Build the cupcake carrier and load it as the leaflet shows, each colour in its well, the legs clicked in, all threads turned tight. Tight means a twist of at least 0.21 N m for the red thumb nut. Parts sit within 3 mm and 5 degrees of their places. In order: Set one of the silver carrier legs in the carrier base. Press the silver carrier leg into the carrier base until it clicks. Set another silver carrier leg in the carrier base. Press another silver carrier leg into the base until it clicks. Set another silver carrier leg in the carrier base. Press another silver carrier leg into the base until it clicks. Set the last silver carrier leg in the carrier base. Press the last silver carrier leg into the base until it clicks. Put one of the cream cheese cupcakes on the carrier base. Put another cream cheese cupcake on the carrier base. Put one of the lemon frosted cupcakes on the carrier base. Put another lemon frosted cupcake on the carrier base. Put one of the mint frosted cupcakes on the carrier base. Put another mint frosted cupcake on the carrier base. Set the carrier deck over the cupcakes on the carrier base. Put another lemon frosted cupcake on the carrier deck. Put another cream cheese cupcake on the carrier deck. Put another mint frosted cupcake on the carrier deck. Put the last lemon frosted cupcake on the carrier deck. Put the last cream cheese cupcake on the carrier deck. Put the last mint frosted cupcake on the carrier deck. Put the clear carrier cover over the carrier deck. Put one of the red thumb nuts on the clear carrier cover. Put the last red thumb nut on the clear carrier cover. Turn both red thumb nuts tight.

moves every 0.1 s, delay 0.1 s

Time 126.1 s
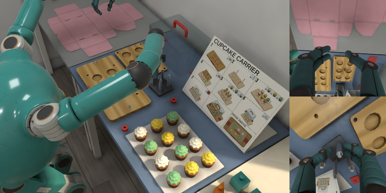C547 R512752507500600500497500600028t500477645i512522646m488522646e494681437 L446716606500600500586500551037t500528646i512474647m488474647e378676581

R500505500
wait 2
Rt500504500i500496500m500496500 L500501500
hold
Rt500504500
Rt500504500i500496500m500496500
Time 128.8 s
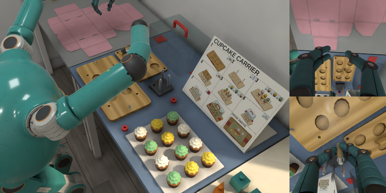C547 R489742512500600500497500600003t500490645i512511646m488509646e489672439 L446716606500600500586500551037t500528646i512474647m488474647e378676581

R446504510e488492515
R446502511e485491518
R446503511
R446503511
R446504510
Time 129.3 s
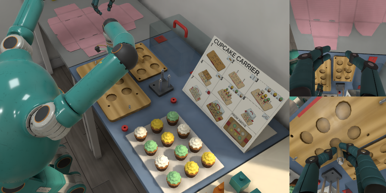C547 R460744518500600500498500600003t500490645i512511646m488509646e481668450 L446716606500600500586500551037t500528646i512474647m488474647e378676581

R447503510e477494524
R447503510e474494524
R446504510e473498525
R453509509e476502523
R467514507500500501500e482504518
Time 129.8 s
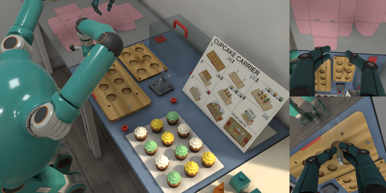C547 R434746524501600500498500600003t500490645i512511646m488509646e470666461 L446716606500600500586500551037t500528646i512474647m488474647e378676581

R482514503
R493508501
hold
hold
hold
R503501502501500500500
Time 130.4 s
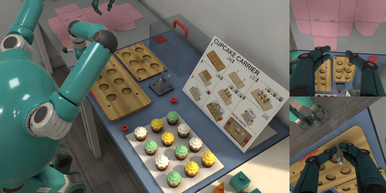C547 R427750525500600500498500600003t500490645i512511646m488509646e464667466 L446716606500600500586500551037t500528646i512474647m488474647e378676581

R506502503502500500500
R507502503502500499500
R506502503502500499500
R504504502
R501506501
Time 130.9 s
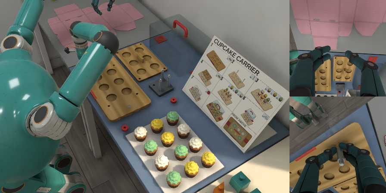C547 R430751526501600503498497600003t500490645i512511646m488509646e466668465 L446716606500600500586500551037t500528646i512474647m488474647e378676581

R500506500
R500506500
hold
hold
R501501500
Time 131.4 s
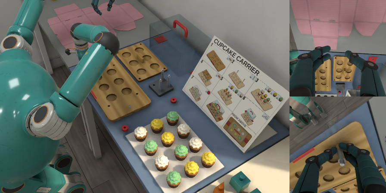C547 R430753526501600503498497600002t500491644i512510646m488509646e466669466 L446716606500600500586500551037t500528646i512474647m488474647e378676581

R501498500
R501495501
R500493501
R500495500
hold
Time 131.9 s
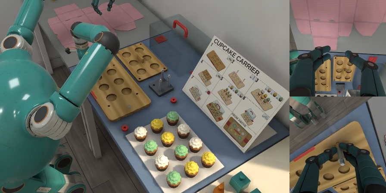C547 R430751527501600503498497600003t500490644i512511646m488509646e466668465 L446716606500600500586500551037t500528646i512474647m488474647e378676581

hold
hold
R500499499501500502500
R499499497503500504500
R500501497
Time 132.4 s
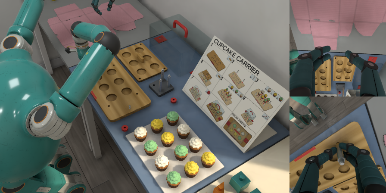C547 R430751526498600505498495600003t500490644i512511646m488509646e468668464 L446716606500600500586500551037t500528646i512474647m488474647e378676581

R500504499
R500507501
R500507501e499502502
R500504500e499499500
Re499499500
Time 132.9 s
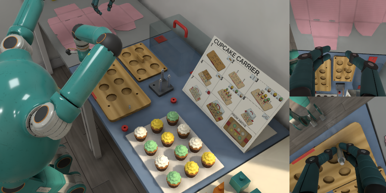C547 R430753526497600506498494600002t500491644i512511646m488509646e468669464 L446716606500600500586500551037t500528646i512474647m488474647e378676581

hold
hold
Rt500505498i500495498m500496499
Rt500502500i500498500m500499500
Rt500499500i500501500m500501500
Rt500498500i500502500m500502500
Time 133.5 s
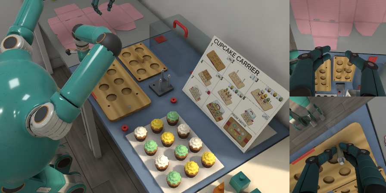C547 R430753526497600506498494600003t500490645i512511647m488509646e468669464 L446716606500600500586500551037t500528646i512474647m488474647e378676581

Rt500497500i500503500m500504500
Rt500496500i500505500m500505500
Rt500493500i500508500m500509500
Rt500493501m500507501
Ri500503500m500504501
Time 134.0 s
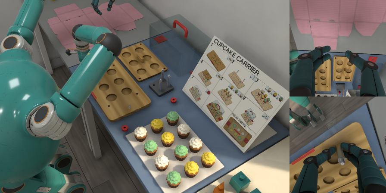C547 R430753526497600506498494600017t500484645i512518646m488516646e468669464 L446716606500600500586500551037t500528646i512474647m488474647e378676581

hold
R500497500t500499500
R500484500
R501469500
R501462500e498483490
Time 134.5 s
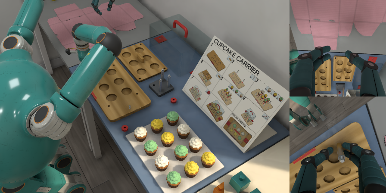C547 R430748526497600506498494600022t500480646i512519646m488519647e468666462 L446716606500600500586500551037t500528646i512474647m488474647e378676581

R500464502499499500500e494485494
R499478513496500499500
R498494522494500498500
R498504517496500498500
R499507506
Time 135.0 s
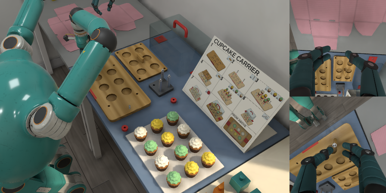C547 R429736532499600500497500600022t500480646i512519646m488519647e462665467 L446716606500600500586500551037t500528646i512474647m488474647e378676581

R501508500
R501509500
R500512500
R500514500t500497501
R500514500t500496502
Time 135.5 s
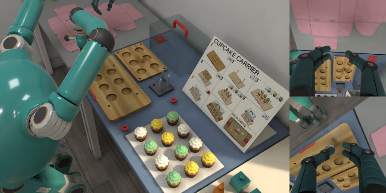C547 R429739532500600500498500600020t500482644i512519646m488519647e462667467 L446716606500600500586500551037t500528646i512474647m488474647e378676581

hold
Rt500495504
Rt500494504
R500510501t500490505i500503500m500503500
R502498501t500489505e499495498
R506484499t500488504i500502500
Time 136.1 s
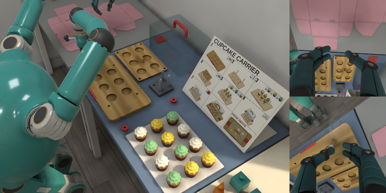C547 R430738532500600499498501600026t500479646i512521647m488521647e461666467 L446716606500600500586500551037t500528646i512474647m488474647e378676581

R521479493
R536482486t500502499
R546492482t500505498
R549499482e526498474
R549502482500500499500
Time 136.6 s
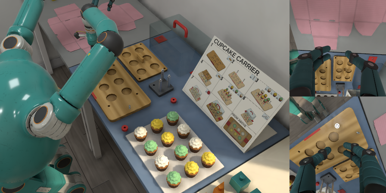C547 R449732525499600500498500600029t500476646i512522647m488522647e473663456 L446716606500600500586500551037t500528646i512474647m488474647e378676581

R548501482
R548502482
R549502482500501500500
R549502482e517504476
R549502481
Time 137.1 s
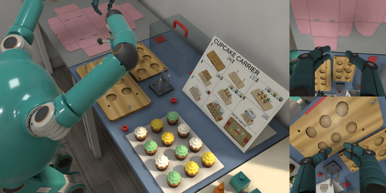C547 R475733514499600501498499600029t500476646i512522647m488522647e485666441 L446716606500600500586500551037t500528646i512474647m488474647e378676581

R548502481
R549502482499501499500
R549502482
R549502482e509507484
R548502482e507506485
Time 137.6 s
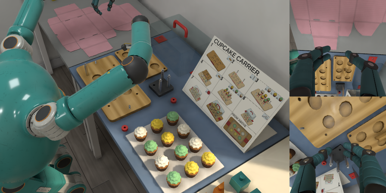C547 R499733505500600500499500600029t500476646i512522647m488522647e491670433 L446716606500600500586500551037t500528646i512474647m488474647e378676581

R546503482e507508489
R538507485e506509491
R528508490
R515506495
hold
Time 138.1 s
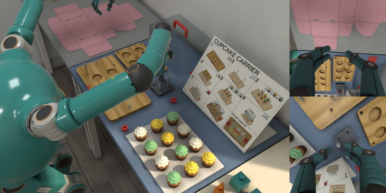C547 R519736497500600500499500600029t500476646i512522647m488522647e495675427 L446716606500600500586500551037t500528646i512474647m488474647e378676581

R500500500
hold
R500501500
R498505500
R497512500
R498522500
R500529500
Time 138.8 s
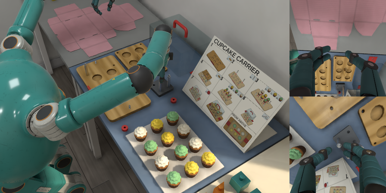C547 R518740497500600500499500600029t500476646i512522647m488522647e496677427 L446716606500600500586500551037t500528646i512474647m488474647e378676581

R500531501
R499528501e502508501
R499516500e501504501
R500504500
hold
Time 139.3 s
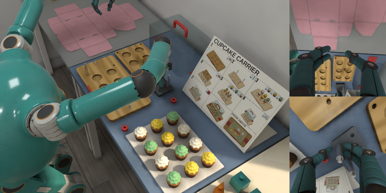C547 R518753497500600500499500600029t500476646i512522647m488522647e497682428 L446716606500600500586500551037t500528646i512474647m488474647e378676581

hold
hold
hold
Rt500506500i500495500m500495500
hold
Rt500506500i500495500m500495500
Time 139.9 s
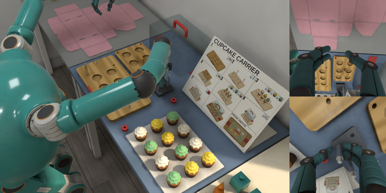C547 R518753497500600500499500600021t500481646i512519647m488519647e497681428 L446716606500600500586500551037t500528646i512474647m488474647e378676581

Rt500506500i500495500m500495500
Rt500506500i500495500m500495500
Rt500506500i500495500m500495500
Rt500506500i500495500m500494500
Rt500506500i500495500m500494500
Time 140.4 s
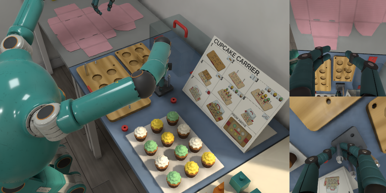C547 R518753497500600500499500600007t500489646i512512647m488512647e497681428 L446716606500600500586500551037t500528646i512474647m488474647e378676581

Rt500501500i500498500m500499500
Rt500504498i500498499m500497499
R500501500t500507496i500495497m500495497
Rt500510495i500493497m500493496
R500491500m500493497
R500475500
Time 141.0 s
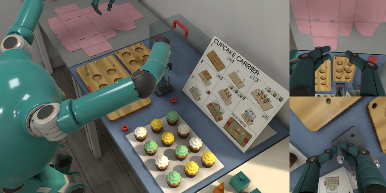C547 R518752497500600500499500600003t500491645i512511646m488510646e497681428 L446716606500600500586500551037t500528646i512474647m488474647e378676581

R493466506
R480471516500501500500
R468482526e489488521
R461495532e487492526
R458502535e486496529
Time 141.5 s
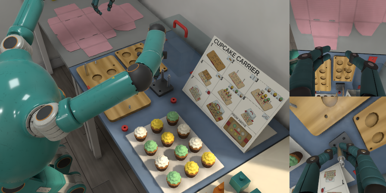C547 R509739505500600500500500600003t500491645i512511646m488510646e492675435 L446716606500600500586500551037t500528646i512474647m488474647e378676581

R457504535e485499531
R457503535e483500532
R457505534500501501500e481502532
R457504534e479504534
R458504534e476504533
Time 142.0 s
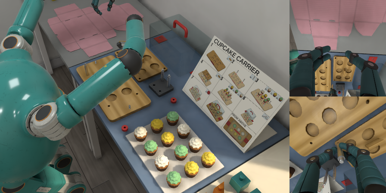C547 R488741523500600500501500600003t500491645i512511646m488510646e485675450 L446716606500600500586500551037t500528646i512474647m488474647e378676581

R458504535
R458505534501501500500
R463509529
R472513522
R484513513
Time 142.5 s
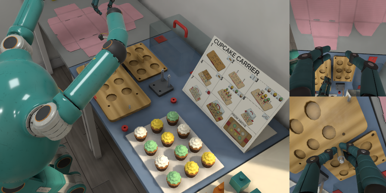C547 R464745542500600500502500600003t500491645i512511646m488510646e468681470 L446716606500600500586500551037t500528646i512474647m488474647e378676581

R494507506
hold
hold
hold
R499503499502500501500
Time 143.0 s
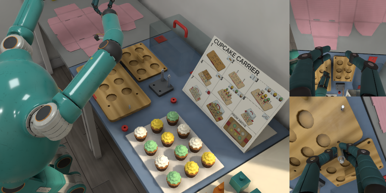C547 R462747545500600501502499600003t500491645i512511646m488510646e467682471 L446716606500600500586500551037t500528646i512474647m488474647e378676581

R499505498504500502500e508495493
R500506498e506497494
R500505500
R499507500
R500506500
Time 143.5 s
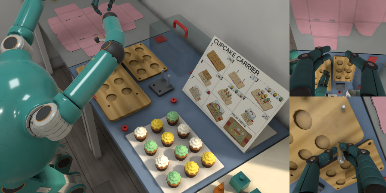C547 R461751545499600504502496600003t500491645i512511646m488510646e470682469 L446716606500600500586500551037t500528646i512474647m488474647e378676581

hold
R500501500
hold
hold
hold
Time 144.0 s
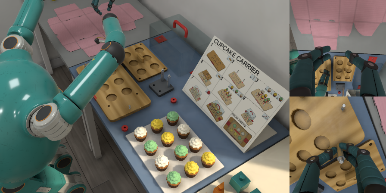C547 R461752544499600504502496600003t500491645i512511646m488510646e470682469 L446716606500600500586500551037t500528646i512474647m488474647e378676581

Rt500504498i500497498m500497498
Rt500495500i500503500m500504500
Rt500489500i500508500m500508500
Rt500489500i500508500m500509500
Ri500507500
Rt500497500i500503500m500503500
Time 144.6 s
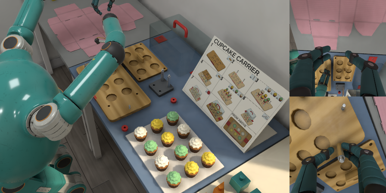C547 R461752544499600504502496600022t500480645i512519646m488519646e470682469 L446716606500600500586500551037t500528646i512474647m488474647e378676581

hold
R500498500
R500485500i500499500
R500472500
R500466500
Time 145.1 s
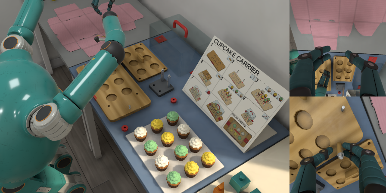C547 R461745545499600504501496600023t500479645i512519646m488519646e469680469 L446716606500600500586500551037t500528646i512474647m488474647e378676581

R501468502
R501480511498500499500
R500495520496500499500
R499503518496500499500
R499506508
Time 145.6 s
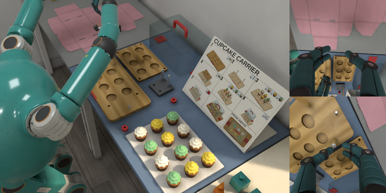C547 R461737551500600500501500600023t500479645i512519646m488519646e458682476 L446716606500600500586500551037t500528646i512474647m488474647e378676581

R500507501
R501509499
R500512500
R500515501t500498502e502502500
R500516502t500496503
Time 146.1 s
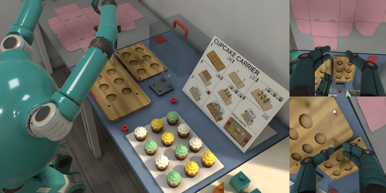C547 R461738551500600500502500600019t500483643i512519646m488519646e458683477 L446716606500600500586500551037t500528646i512474647m488474647e378676581

hold
Rt500495504
Rt500493505
Rt500490505i500503500m500502500
R501507502t500488505
R502493502t500487505m500502500
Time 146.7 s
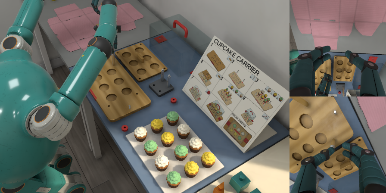C547 R461738551500600499502501600021t500483644i512520646m488520646e457683477 L446716606500600500586500551037t500528646i512474647m488474647e378676581

R513484495t500488504
R527480485t500498500
R537487478t500504498
R542496475501501500500t500505497
R544501475t500504498e530493474
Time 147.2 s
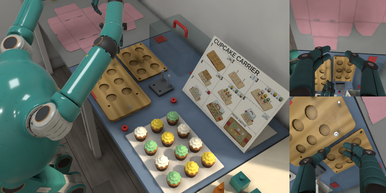C547 R473732544500600500502500600031t500474647i512522646m488522646e468678468 L446716606500600500586500551037t500528646i512474647m488474647e378676581

R544503475e525495476
R543502475
R543502474500501500500
R543503474
R543503475
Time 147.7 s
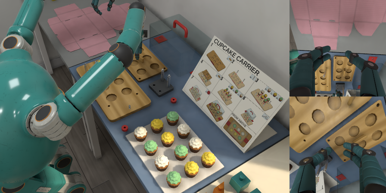C547 R495733531500600501503499600028t500477645i512522646m488522646e479677458 L446716606500600500586500551037t500528646i512474647m488474647e378676581

R543503475500501500500e514503485
R543503474
R537505477
R528509483
R517507490499501499500
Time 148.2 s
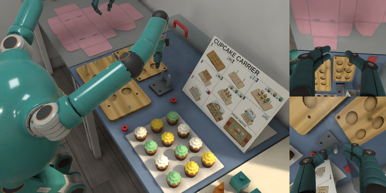C547 R518735516499600501504499600028t500477645i512522646m488522646e488681448 L446716606500600500586500551037t500528646i512474647m488474647e378676581

R507503496
hold
hold
R501506501
R502513502
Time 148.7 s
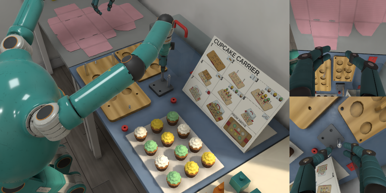C547 R522737514500600500505500600028t500477645i512522646m488522646e489682448 L446716606500600500586500551037t500528646i512474647m488474647e378676581

R501522501
R500529501
R500531500e504511498
R500527500e503509500
R500516500
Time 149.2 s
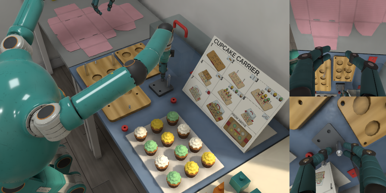C547 R522750515500600500505500600028t500477645i512522646m488522646e490688448 L446716606500600500586500551037t500528646i512474647m488474647e378676581

hold
hold
hold
Rt500504500i500497500m500496500
Ri500496500
Rt500504500i500496500m500496500
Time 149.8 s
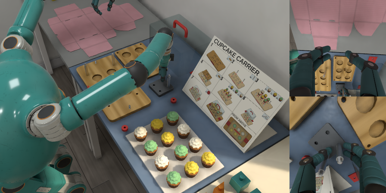C547 R522753515500600500505500600025t500479645i512520646m488520646e491689448 L446716606500600500586500551037t500528646i512474647m488474647e378676581

Rt500505500i500496500m500496500
Ri500496500m500496500
Rt500504500i500496500m500496500
Rt500504500i500496500m500496500
Rt500504500i500496500m500496500
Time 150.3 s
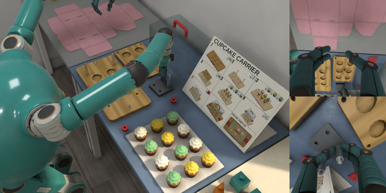C547 R522753515500600500505500600013t500485645i512515646m488514646e491689448 L446716606500600500586500551037t500528646i512474647m488474647e378676581

Rt500504500i500496500m500496500
Rt500504500i500496500m500496500
Rt500499500i500501500m500495500
Rt500499500i500501500m500495500
Rm500495500
